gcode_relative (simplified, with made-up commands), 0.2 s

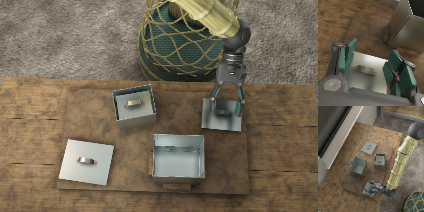R 625 277 112, 79 18 -59, 23 -97 0, 66. Camera 1066 220 1162, -34 -13 -93, -33 94 -1

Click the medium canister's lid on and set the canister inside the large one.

G91 G1 X-0.5 Y-3.0 Z-8.2
